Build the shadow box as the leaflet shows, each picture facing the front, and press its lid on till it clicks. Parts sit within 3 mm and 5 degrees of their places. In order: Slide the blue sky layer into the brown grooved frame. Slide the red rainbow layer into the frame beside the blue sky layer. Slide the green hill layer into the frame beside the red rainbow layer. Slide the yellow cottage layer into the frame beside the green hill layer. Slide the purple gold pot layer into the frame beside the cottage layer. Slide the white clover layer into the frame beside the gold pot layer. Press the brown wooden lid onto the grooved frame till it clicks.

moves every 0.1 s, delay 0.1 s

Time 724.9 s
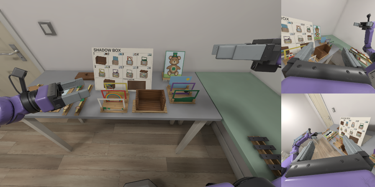C545 R550532318410518541544530584094e632585250 L451566321583507555555480419094e366577218

hold
B505500498
B517500494
B534500489
B548499485
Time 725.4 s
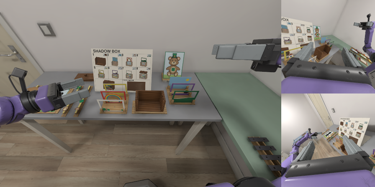C545 R550532318410518541545529585094e632585251 L451566322583507555555481419094e366577218

B555499482
B553499482
B545499486
B530500491
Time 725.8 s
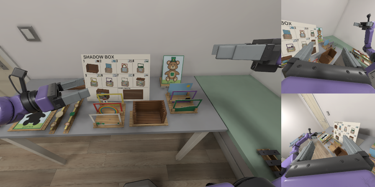C546 R551532318411518541545530584094e633585247 L451567321583507555555480419094e367577213

B513500497
hold
hold
hold
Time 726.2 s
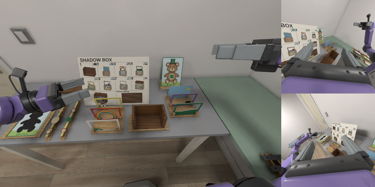C545 R550532318410518541544530584094e632585250 L451566321583507555555480419094e366577218

hold
hold
hold
hold
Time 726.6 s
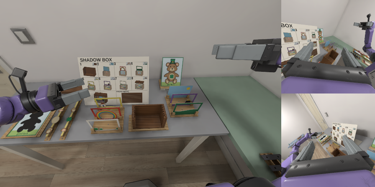C545 R551532318410518541544530584094e632585250 L451566321583507555555480419094e366577217

hold
hold
hold
hold
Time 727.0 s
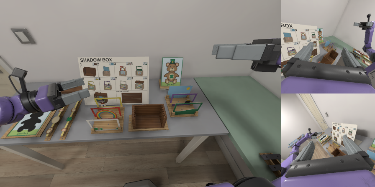C545 R550532318410518541544530584094e632585250 L451566321583507555555480419094e366577218

hold
R501506505501498499460
R502515512501496497460
R505530524502493494460e500495501
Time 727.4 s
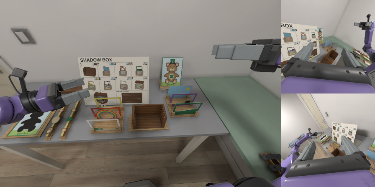C545 R551533319410518540544529585070e632585251 L451566321583507555555480419094e366577218

R507542534503491491479e500492504
R509552541504488489500e500486508
R509557545504487488500
R510559546504486488500
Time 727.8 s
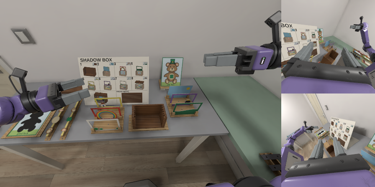C545 R553546329409526531537523590034e632583251 L451566321583507555555480419094e366577218

R510559546505487488500
R510559546505487487500
R510559546505487487500
R511559546505487487500
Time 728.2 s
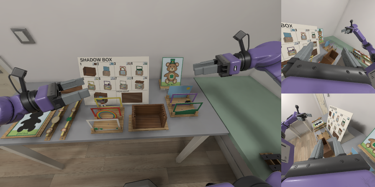C545 R556565344409537519525514596034e631575258 L451566321583507555555480419094e366577218

R511560547505487488500
R511560547505487488500
R511559547505486487500
R511557546505486487500
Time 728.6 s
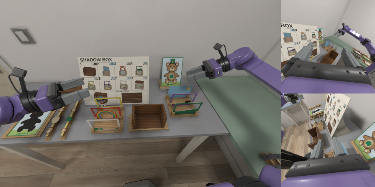C545 R560584359413548507512507599034e626566271 L451566321583507555555480419094e366577218

R510555544505487488500
R508545536504490490500
R506534527503493493500
R503519516
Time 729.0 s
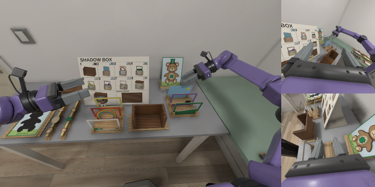C545 R563601372419558498498501600034e614562288 L451566321583507555555480419094e366577218

R502509507502498498500
hold
hold
hold
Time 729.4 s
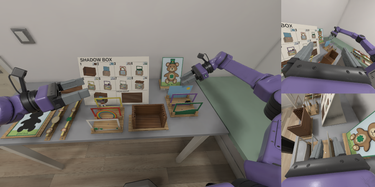C545 R563604375420561496495500600034e609563294 L451566321583507555555480419094e366577218

hold
R499507499 L503502500502501501460
R498514498 L507505502505503502460
R498519498499500499500 L511508507510504504460
R498519499 L514510514514503505480
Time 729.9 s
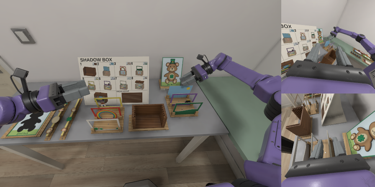C545 R563607375421561497495499600034e609564294 L452567321584506554554483418052e366576219

R499515500 L516512522517501507500
R500510500500500500466 L519514529519499508500
L526517535518498509500
L532520539517497509500
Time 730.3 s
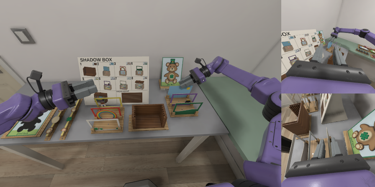C545 R563611375421561496495500600008e609565294 L457570328585503553553502415034e367567226

L539525541513496507500
R500501500 L542530540509495505500
L536533535502492503500
R500499500 L525533527495489503500
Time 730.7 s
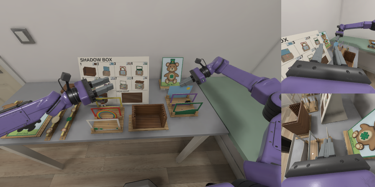C545 R563611375421561496495500600001e609565294 L470579341582502557556518419034e370566244

R500493500 L509526513490486504500
R500483499 L496518500486485507500
R500465499 L485509488485485510500
R499448499 L478504481485486513500
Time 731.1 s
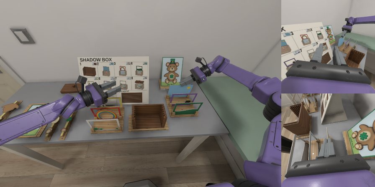C545 R563609374421561496495500600001e609565293 L473587345573513567566513426034e372576251

R498437498 L476505477485489516500
R495432496 L477508476484493518500
R484437489500500499500 L481513477484499519500
R472446480 L485516478485505518500
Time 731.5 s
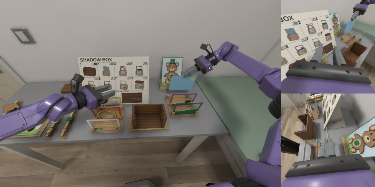C545 R562589374421561496496500600001e609559293 L466589339560536571572513432034e370568244

R459464470500500498500 L489517480486511517500
R450480463500500498500 L491516483487515514500
R445493460500500498500e516493478 L493514487488518512500
R443498459500500498500 L495513490490521509500
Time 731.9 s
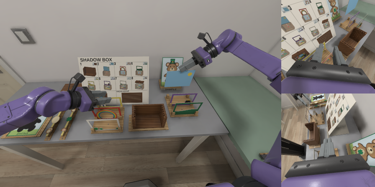C545 R549578365423563497496500600001e612554287 L462594333559557558562514423034e370564242

R442501458500500498500 L496512494492523506500
R442502458500500498500 L496511497493525503500
R442502457500500498500 L495510500494525500500
R443502458500500498500 L494510503495525499500
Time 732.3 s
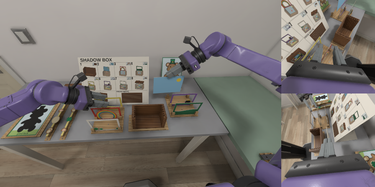C545 R531578352424565497496500600001e615552282 L460599331566566536540510409034e371564245

R444502459500500498500 L493512505495525498500
R447502461500500498500 L493514505495523498500
R456502468 L494513504495519498500
R468501476500500499500 L496510503496514498500
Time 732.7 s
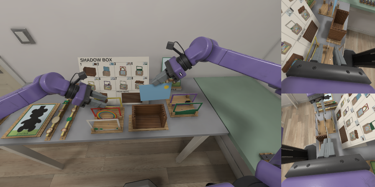C545 R513579339426567497496500600001e614549282 L458602332574566513514503401034e374566252

R482501486
R492500493 L499502500499504500500
hold
hold
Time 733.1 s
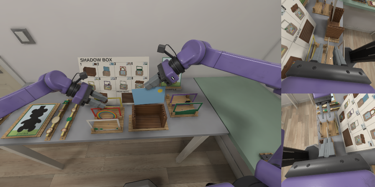C545 R507579334426568497496500600001e612547283 L457604333576565504505500400034e376567256

L500500500
hold
R500502500 L500504500
R500506501500499500500 L500511499
R500510501 L500518499
R500512501 L499521499
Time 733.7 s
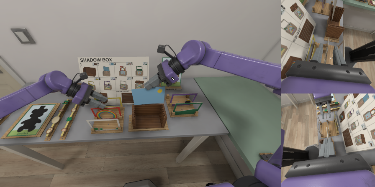C545 R507579334426568497496500600001e612547283 L457605333576565504505500400034e376567257

R499511500 L499518500
R498508500500500501500 L500512500
R499506499500500502500 L500506500500500501466
R500504500500500503500
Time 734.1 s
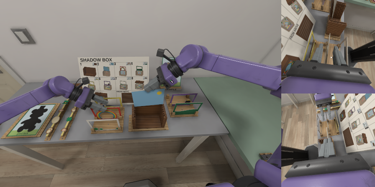C545 R506583334426568496495500600001e612548283 L457611332576565504505500400034e376569257

R502504500500500504500
R504505500500500504500 L500500500500500500500
R504509500500500504500
R505515500499500504500
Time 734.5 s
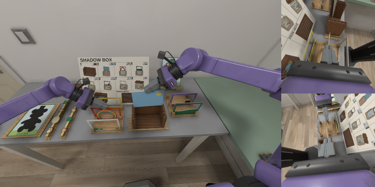C545 R507585334424565497495500600001e613550283 L457612332575566503505500400001e375569257

R504525500499500504500
R504537500
R502545500
R501547500
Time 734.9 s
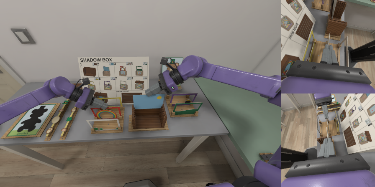C545 R508591334421561496495500600001e616555283 L457612332575566504505500400001e376569257

R501541500 L500496499
R500532500 L500489499
R500521499 L500474499
R500512499 L500457500
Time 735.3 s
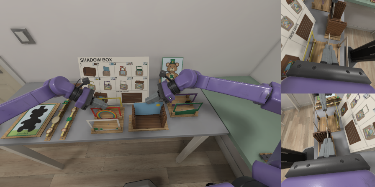C545 R508605334421561496495501600001e616559284 L457611332575566503505500400001e376568257

R500506499500500500510 L501442500
R500502500500500500506 L503434500
L513434500
L527441500500500501500
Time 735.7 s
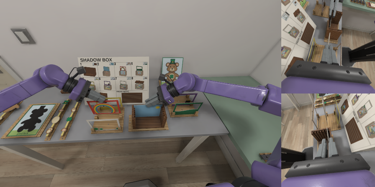C545 R508608334421561496495501600009e616560285 L457595332575566504505500400001e376563256

R501496500 L544455499500500502500
R502489500e500493497 L557473499500500503500
R511482501501500500525 L566488499500500503500
R525479502500500499500 L570497499500500503500
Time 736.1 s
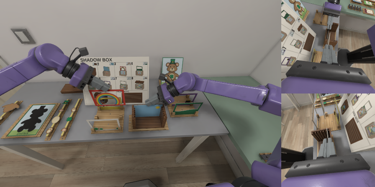C545 R508607334421561496495500600003e616560285 L468579332574567504505500400001e382556261

R542482504 L571501499500500502500
R557490505500500498500 L572502499500500502500
R565498506 L572502499500500502500
R569503507500500498500 L570502500500500503500
